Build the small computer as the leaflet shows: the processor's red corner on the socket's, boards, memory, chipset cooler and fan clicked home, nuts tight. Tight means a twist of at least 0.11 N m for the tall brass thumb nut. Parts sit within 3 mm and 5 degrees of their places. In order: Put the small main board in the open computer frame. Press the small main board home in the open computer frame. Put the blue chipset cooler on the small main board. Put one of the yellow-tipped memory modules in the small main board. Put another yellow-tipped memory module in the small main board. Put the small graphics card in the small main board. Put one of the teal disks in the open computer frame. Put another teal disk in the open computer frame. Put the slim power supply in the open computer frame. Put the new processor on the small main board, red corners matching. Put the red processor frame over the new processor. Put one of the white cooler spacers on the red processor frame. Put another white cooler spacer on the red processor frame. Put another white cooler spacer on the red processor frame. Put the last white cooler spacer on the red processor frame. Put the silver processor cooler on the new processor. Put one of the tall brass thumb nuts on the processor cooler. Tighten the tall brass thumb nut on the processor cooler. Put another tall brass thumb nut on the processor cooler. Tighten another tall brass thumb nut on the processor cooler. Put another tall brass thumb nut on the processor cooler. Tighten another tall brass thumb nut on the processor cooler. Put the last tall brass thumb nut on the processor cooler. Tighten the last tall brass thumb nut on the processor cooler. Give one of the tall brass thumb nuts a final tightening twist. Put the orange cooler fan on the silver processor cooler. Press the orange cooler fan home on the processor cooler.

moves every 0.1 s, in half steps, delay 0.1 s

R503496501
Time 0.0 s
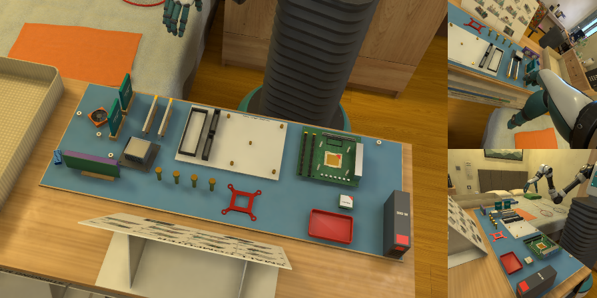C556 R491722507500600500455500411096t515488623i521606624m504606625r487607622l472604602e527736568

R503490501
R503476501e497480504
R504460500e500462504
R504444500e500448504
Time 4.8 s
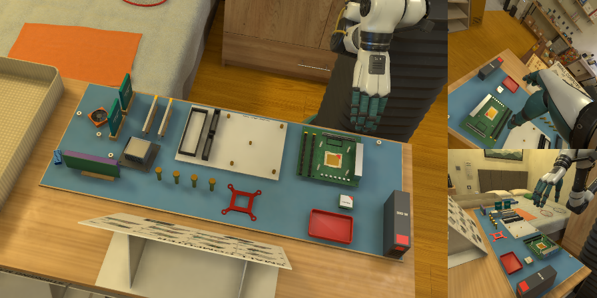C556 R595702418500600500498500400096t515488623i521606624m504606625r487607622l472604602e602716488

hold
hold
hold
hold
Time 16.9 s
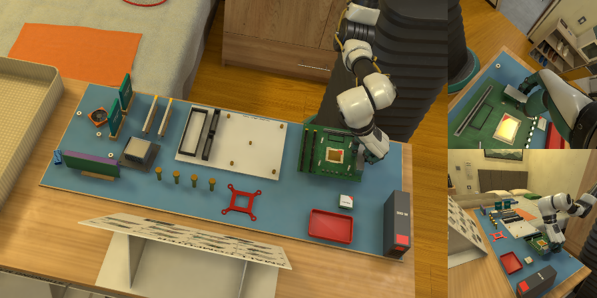C556 R609759422486599503597514480015t515529625i523559625m506559624r490541558l479540552e607723498

R443496507
R423498508502500503500r499501499l500501499
R405496510
R399496509502500503500
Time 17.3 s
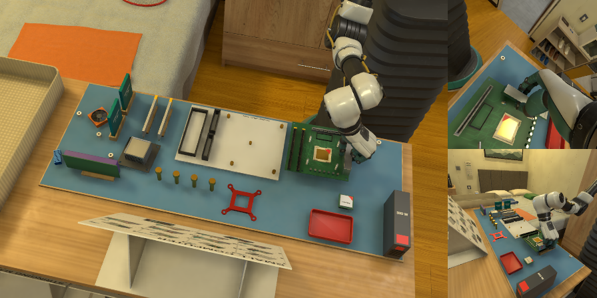C556 R597760423485599504597515481015t515529625i523559625m506559624r490542557l478541551e595720498

R395496509502500503500r500501499
R395496509502500503500
R395496509503500505500
R395496509
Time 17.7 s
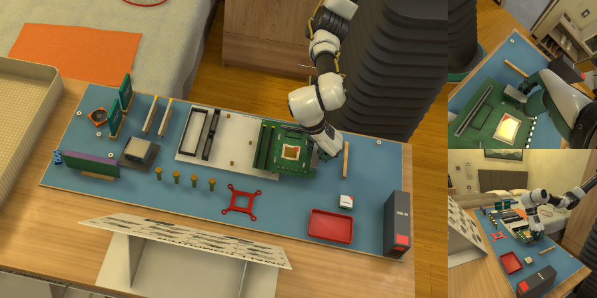C556 R574760424484599506597517481015t515529625i523559625m506559624r490542556l478542551e583713497

R409496510500500504500
R430494509500500504500
R457494506
R477492505
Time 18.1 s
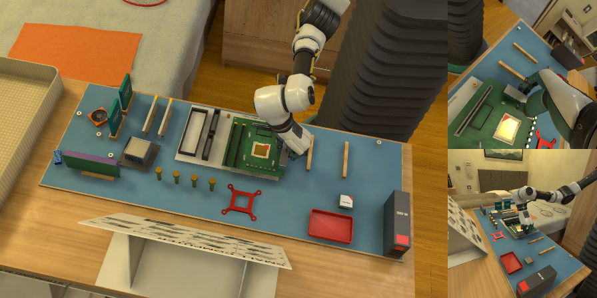C556 R557761425483598507596518481015t515529625i523559625m506559624r490543556l478542551e577706493

R493494504
hold
R501494502
hold
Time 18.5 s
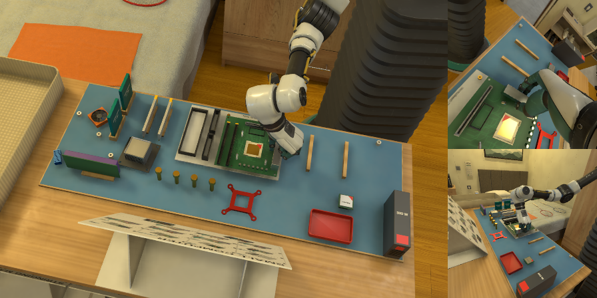C556 R554761426482598507596519481015t515529625i523559625m506559624r490543556l478542551e576706493

hold
hold
Rt503531487m499491496r500501500
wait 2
Rt503530488
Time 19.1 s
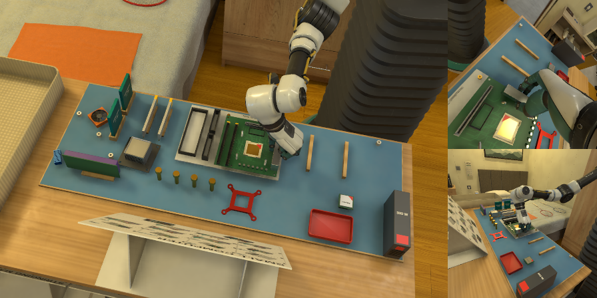C556 R554761426482598507596519481015t515529624i523559625m505559624r490543556l478542551e576706493

hold
R502492503
hold
hold
R502494503
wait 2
R503496517
R506498532500502500500
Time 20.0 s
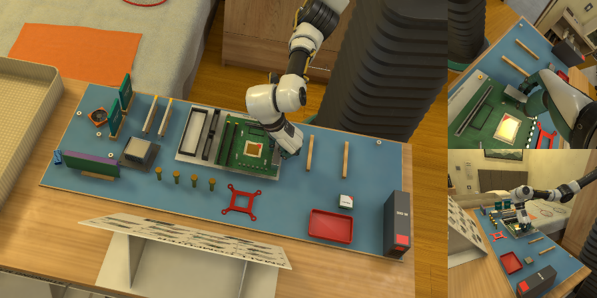C556 R554761426482598506596519481015t515529624i523559625m505559624r490543556l478542551e576706494

R505500535
R503498524
R503496512500500500500
hold
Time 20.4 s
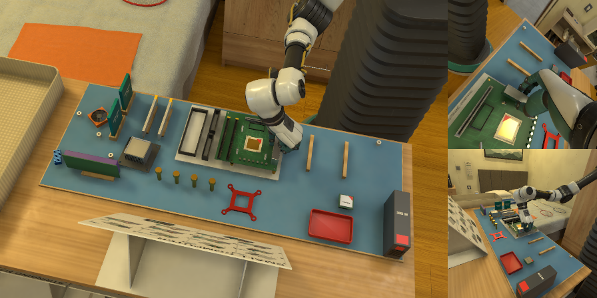C556 R555762431483598507596518480015t515529624i523559625m505559624r490543556l478542551e573708501

hold
hold
Rt503531487m500491497
R502494503501500502500
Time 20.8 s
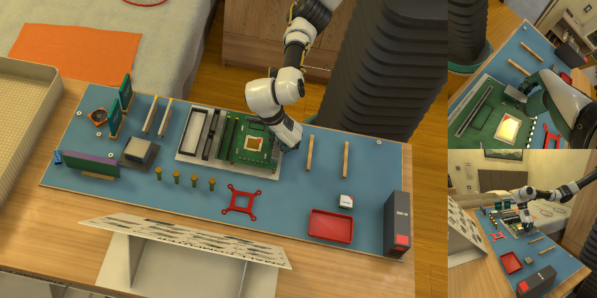C556 R555762431483598507596518480015t515529624i523559625m505559624r490543556l478542551e573708501

hold
hold
hold
R503492501499500503500
R504492502499500506500
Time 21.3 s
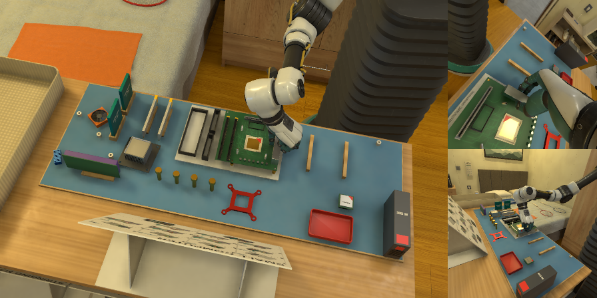C556 R555762432483598507596518480015t514530624i523559625m505560625r490543556l478542551e573708501

R504496502
R504502502
R503502501499500503500
R503504501
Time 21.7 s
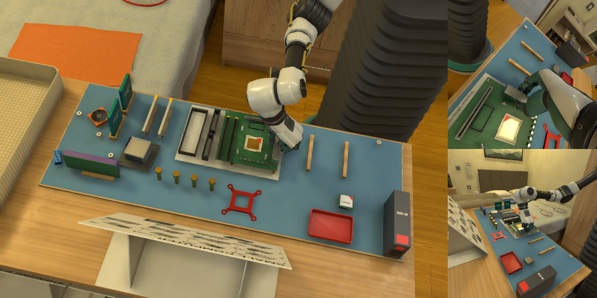C556 R555763431482598507596519480015t514530624i523559625m505560625r490543556l478542551e574709501

R502504503
R502504503
R502502503
R502492503
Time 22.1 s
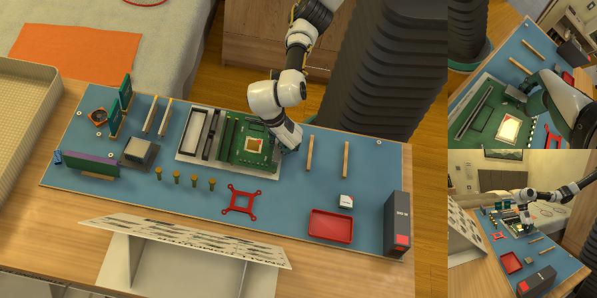C556 R555764431481598506596520480015t514530624i523559625m505560625r490543556l478542551e574709501

hold
hold
hold
hold
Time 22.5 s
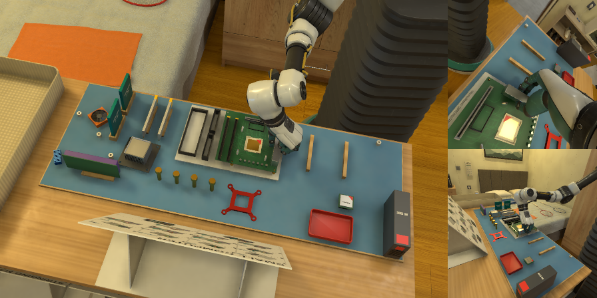C556 R555764431481598506596520480015t514530624i523559625m506560625r490543556l478542551e574709501

hold
R503482501
R503470501
R502472503
hold
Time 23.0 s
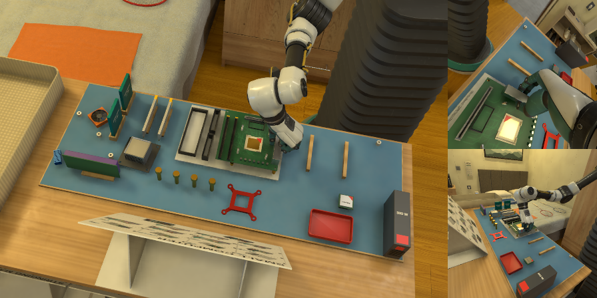C556 R555760431481598506596520480015t514530624i523559625m506560625r490543556l478542551e573709502

R504494502
hold
R503494501
Rt505530487m500489495
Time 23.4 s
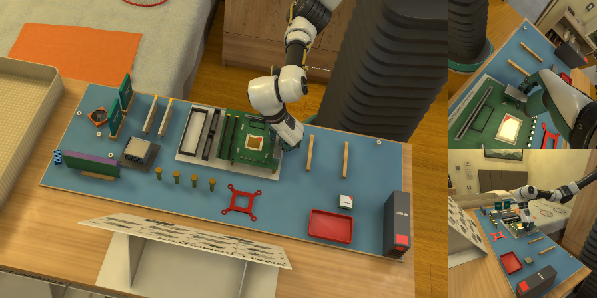C556 R555760431481598506596520480015t514530624i523559625m506560625r490543556l478542551e573709501

hold
hold
R502494503498502501500
R501498502494504499500
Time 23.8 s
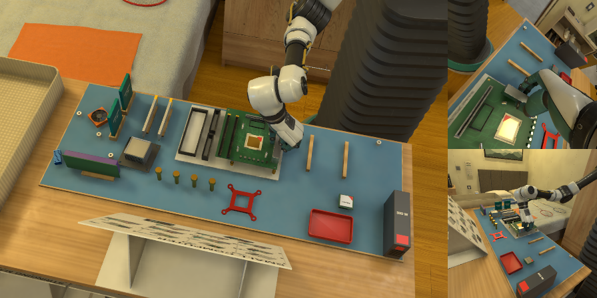C556 R555760431481598506596520480015t515530624i523559625m506560625r490543556l478542551e573709502

R499500503493506497500
R502502503
R502502503
R504502502
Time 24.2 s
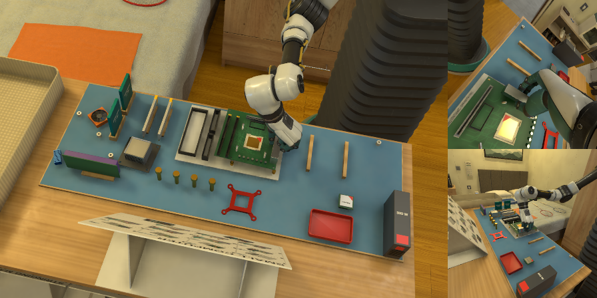C556 R555762432483599504596517477015t515530624i523559625m506560625r490543556l478542551e572709504

R503502501
R503502501
R501502502
R502504503
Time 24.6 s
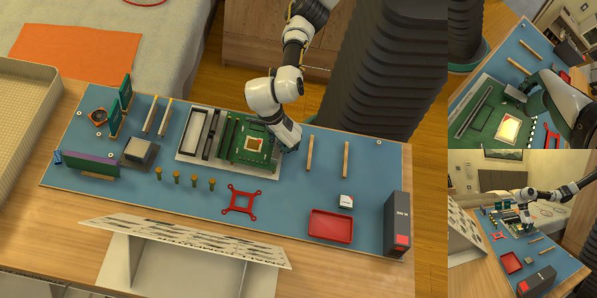C556 R555764431483599504596517477014t515530624i523559625m506560625r490543556l478542551e572709503

R502494503
hold
hold
hold
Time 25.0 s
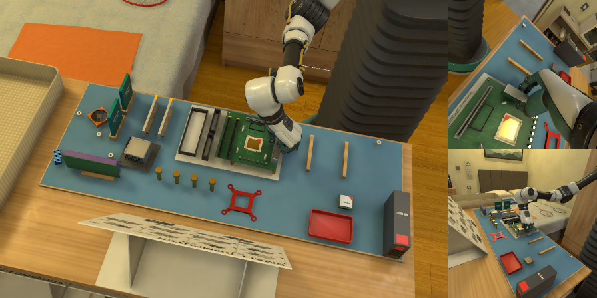C556 R555764432483599504596517477015t515530624i523559625m506560625r490543556l478542551e572709504

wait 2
R503492501
R503476501
R504464502
R502468503
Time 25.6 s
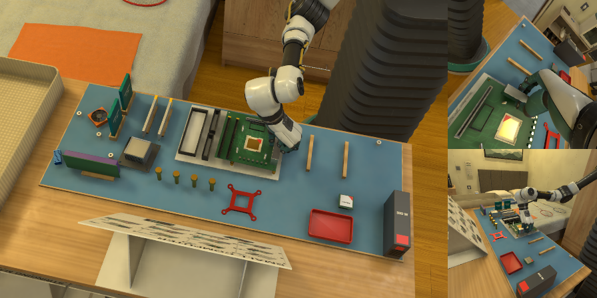C556 R555761431483599504596517477015t515530624i523559625m506560625r490543556l478542551e571709504

hold
hold
hold
hold
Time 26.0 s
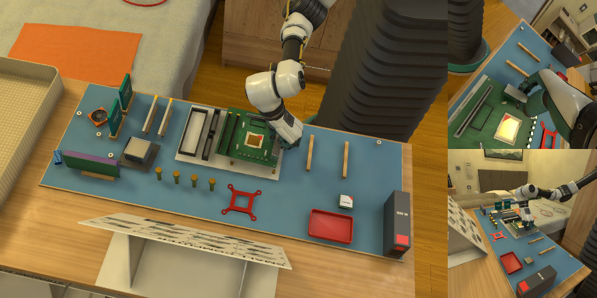C556 R555759432483599504596517477015t515530624i523559625m506560625r490543556l478542551e571708504

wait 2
R501496502500498500500
R500500500503496501500
R502504499504496500500
R502504499504496500500m499490497
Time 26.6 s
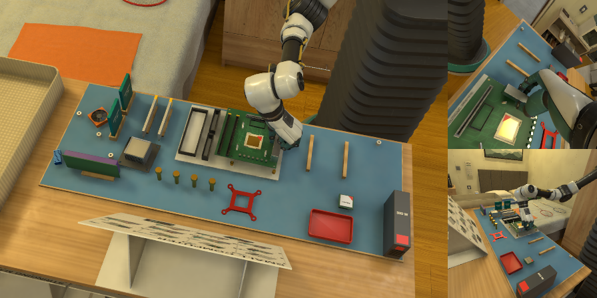C556 R554760431484599505596517479015t515530624i523559625m506560625r490543556l478542551e572708502

R501504502
R501502502
R502504503
R504502502
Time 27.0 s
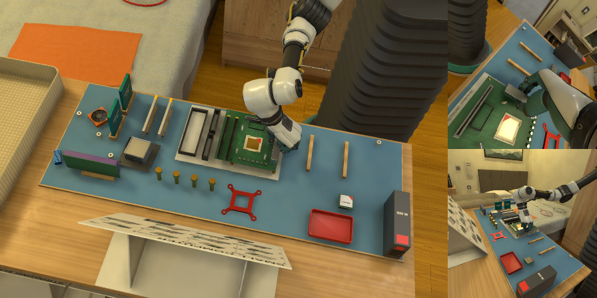C556 R554762431485599506597516480015t515530624i523560626m505560626r490543556l478542551e573708500

R504502502
R504504502
R504494502
hold
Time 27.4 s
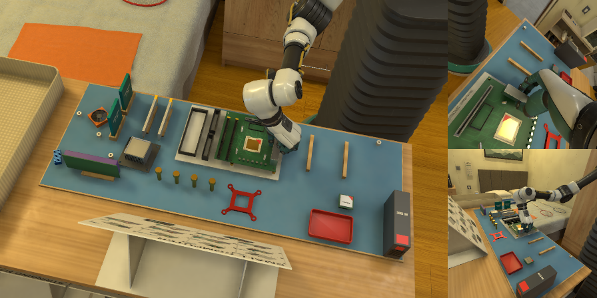C556 R554763431485599506597516480015t515530624i523559625m505559625r490543556l478542551e573708500

hold
R501494502
hold
hold
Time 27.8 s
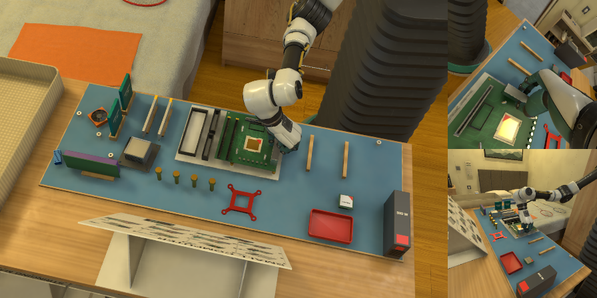C556 R555763431485599506597516480015t515530624i523559626m505560625r490543556l478542551e573708500

R501496502
R501500502
R504502502
R502494503
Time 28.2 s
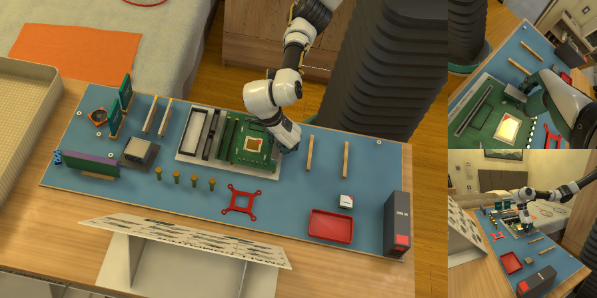C556 R554763431485599506597516480015t515530624i523559625m505559625r490543556l478542551e573708500

hold
hold
R503494501
hold
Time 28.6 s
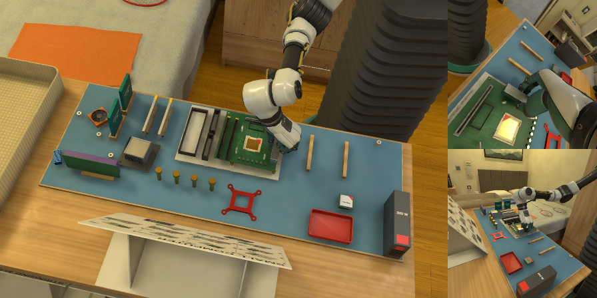C556 R554763431485599506597516480015t515530624i523559626m505559625r490543556l478542551e573708500

hold
R503484501
R504474502
hold
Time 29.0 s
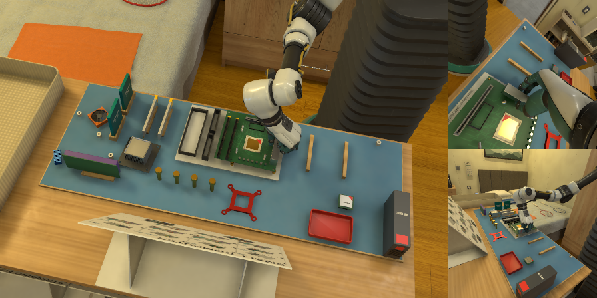C556 R554761431485599506597516480015t515530624i523559626m505560626r490543556l478542551e572708501

R502488503
Rt503530488i498487495m500490495
hold
hold
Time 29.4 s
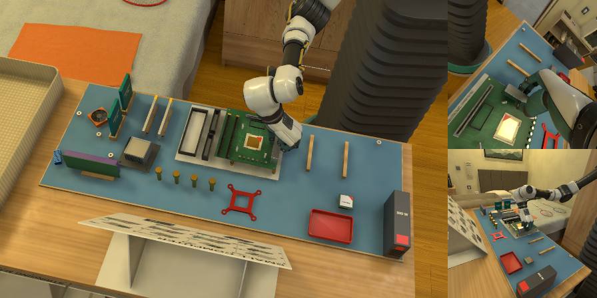C556 R554760431485599506597516480015t515530624i523560626m505560625r490543556l478542551e572708501

hold
hold
R504494502498498501500
R505494504496498500500
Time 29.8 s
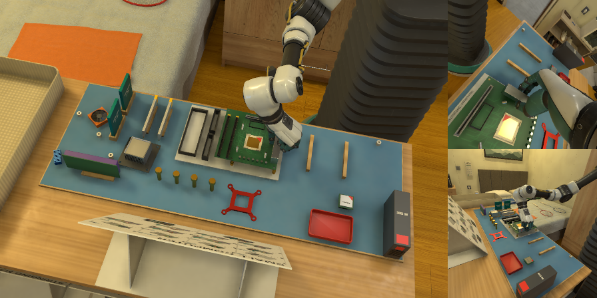C556 R555760431485599505597516480015t515530624i523560626m505560625r490543556l478542551e572708501

R505498504494498499500
R504500502
R503502501
R503502501
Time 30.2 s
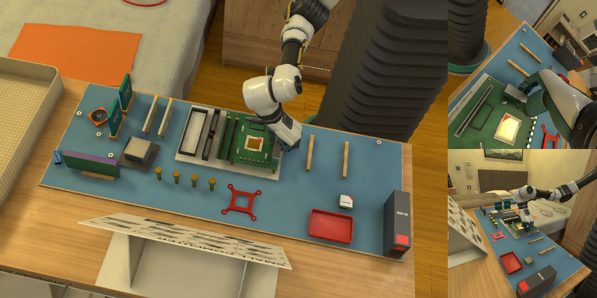C556 R555762431486599503597514481015t515530624i523560626m505560625r490543556l478542551e572708502

R504502502
R502502503
R502504503
R502504503
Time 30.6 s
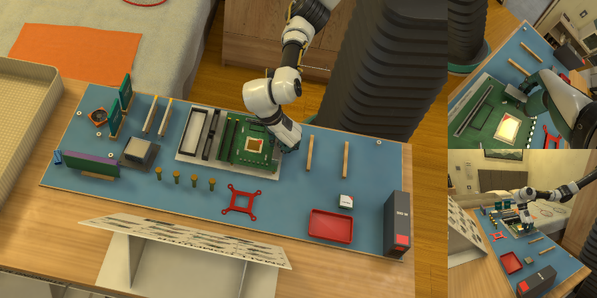C556 R555764431486599503597514481015t515530624i523560626m505560625r490543556l478542551e572708502

R503500501
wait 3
R504496502500500500500t501516495i499493498m500495498
Rt500499500i500499500m500499500
Rt500498500i500502500m500502500
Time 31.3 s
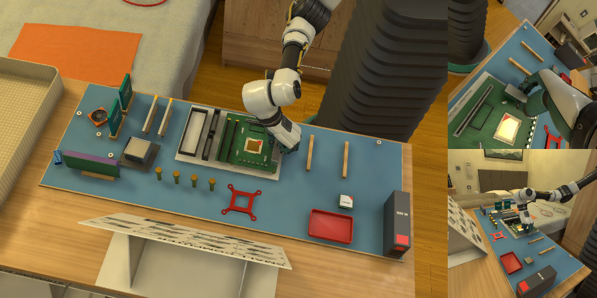C556 R555764431486599503597514481016t515529624i523560626m505560625r490543556l478542551e573708502

R502492503t500497500i500504500m500504500
R502480503t500492500i500512500m500511500r500499502l500499501
R501466502t500489500i500514500m500513500r500500504l501497503
R501462502t500493500i500510500r500499504l500499504
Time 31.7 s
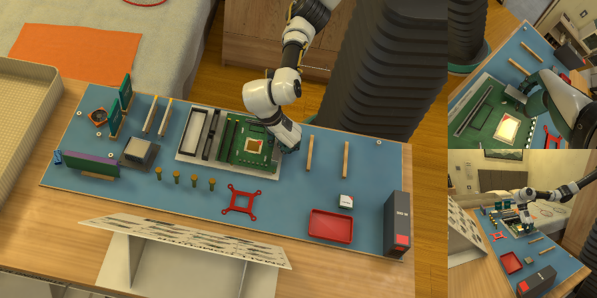C556 R555762431486599503597514481030t515523624i523568626m506567625r490543557l478541551e572708502

R501468502t500498500m501504500r500497504l500499503
R504476502m501501500r500497504l500501504
R504484502t500501500r500499504l501499504
Rr500501503l501499504
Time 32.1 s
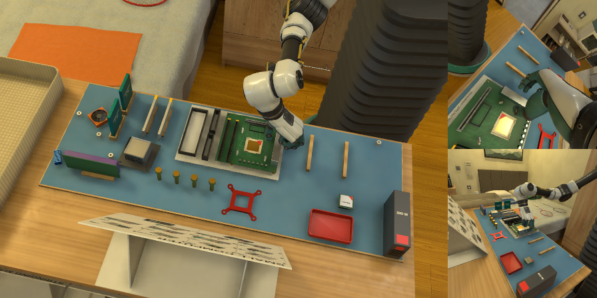C556 R555757431486599503597514481041t515519624i523575626m506574625r490540563l478540556e570707503

R501494502r500500502
R501496502r500500502
hold
hold
R497488502499514498500t500492500i500507500m500508500
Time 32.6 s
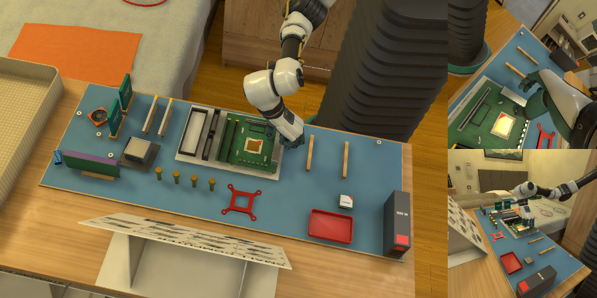C556 R555756431486599503597514481041t515519624i523575626m506574625r490540566l479539559e570707503

R490482504499530498500
R486482504498538497500t500494500
R486488504498540497500
R486492504498540497500
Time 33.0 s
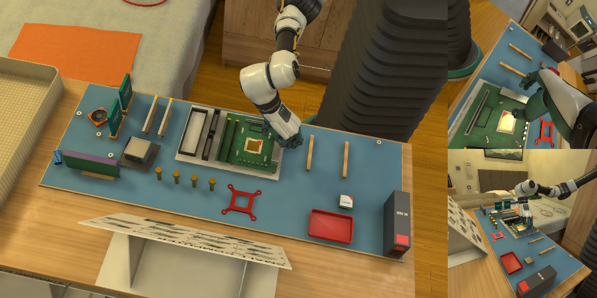C556 R552754432489599505590512458055t515512624i523582626m507582625r490540566l479539559e565705509

R488494503498540497500
R486496504498540497500
R486498504498540497500
R486498504496540498500
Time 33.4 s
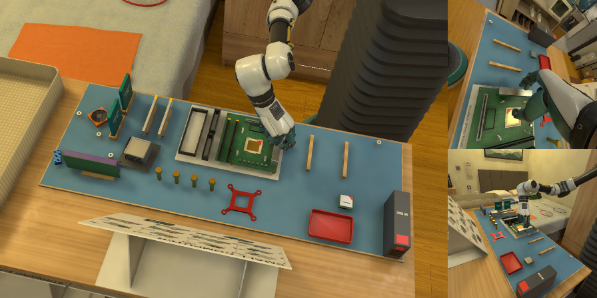C556 R549754432493600507575510434055t515512624i523582626m507582625r490540566l479539559e560703517

R486498504496540498500
R486498504496540498500
R488500503496540498500
R485502502497540499500
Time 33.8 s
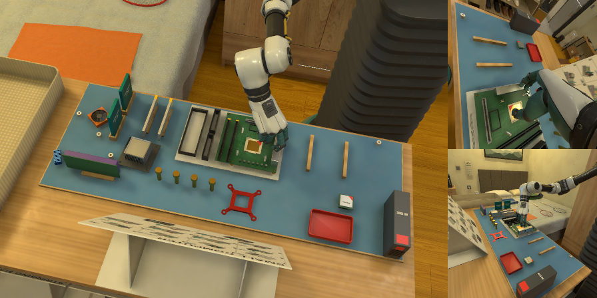C556 R546754432497600506553507416055t515512624i523582626m506582625r490540566l479539559e556701525

R488504503497540499500
R488502503496540500500
R488504503496540500500
R486506504497540499500
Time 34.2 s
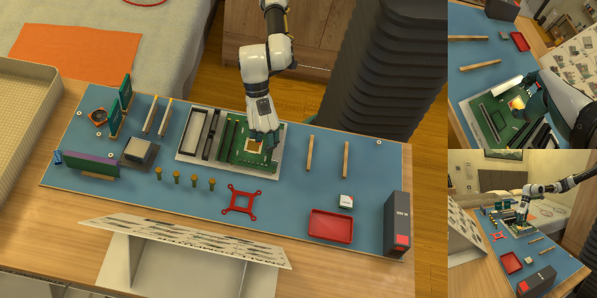C556 R543755433499600504527504404055t515512624i523582626m506582625r490540566l479539559e554700531

R486508504497540499500
R488510503496540500500
R488512503496540500500
R488518503496538500500
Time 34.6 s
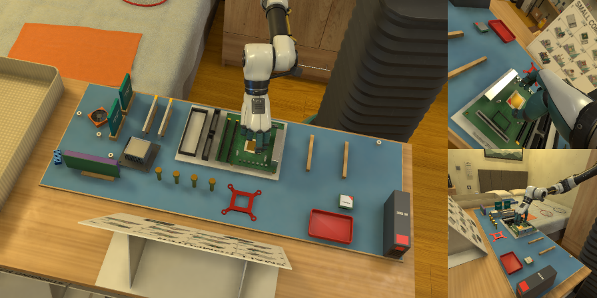C556 R540758433500600502499502400055t515512624i523582626m506582625r490540566l479539559e556701535

R489524502496536500500
R494524501498526501500
R498516501
R500506500501504502500
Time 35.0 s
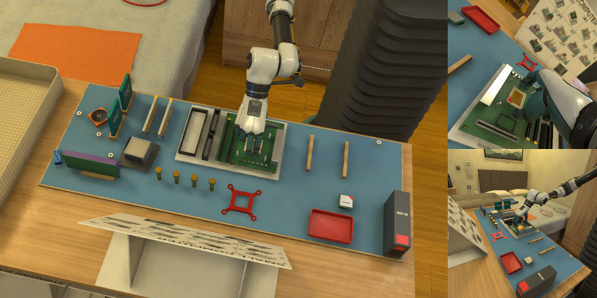C556 R538763434500600500481500402055t515512624i523582626m506582625r490540566l479539559e560707536

hold
R503498501500500500500
hold
hold
R503500501
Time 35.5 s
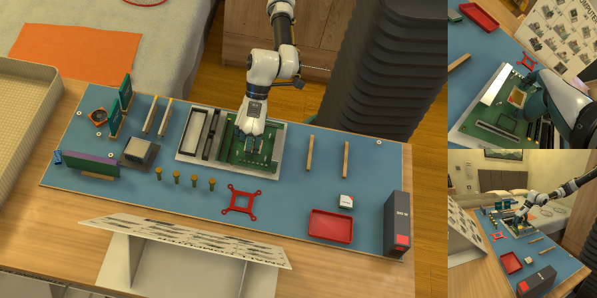C556 R538763434500600500480500402055t515512624i523582626m506582625r490540566l479539559e560707535

R503504501
R502506499
R502506499
R502508499
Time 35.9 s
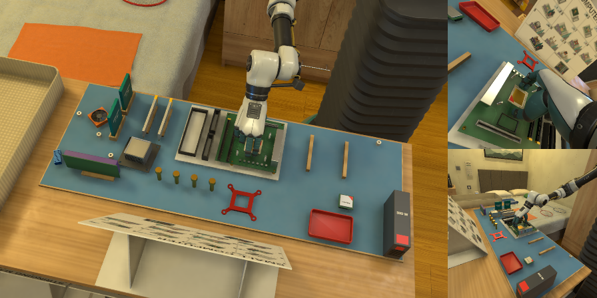C556 R538765433500600500480500402055t515512624i523581626m506582625r490540566l479539559e561708535

R503510501i500501500
R501514502m500501500
R501518502i501502500
R501522502
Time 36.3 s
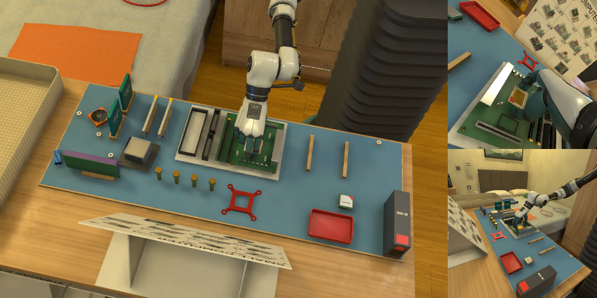C556 R538765433500600500481500402055t515511624i523581625m506582625r490540566l479539559e562709534

R502526503i501503500
R501500497500500500500m500501501
Ri501504500m500502501
hold
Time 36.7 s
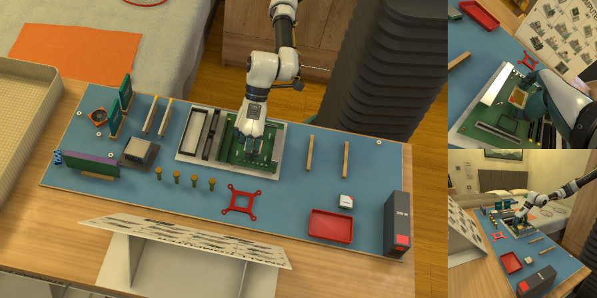C556 R537765433500600500481500402056t515511624i524583625m506582625r490540566l479539559e562709534

Ri500499500m500502500
hold
hold
R503488501
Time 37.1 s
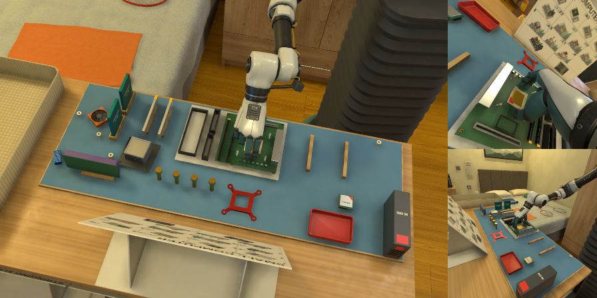C556 R537765433500600500481500402057t515511624i524582625m506583625r490540566l479539559e562709534

R503480501t501501500
R502476499m500499500
R503482501
hold
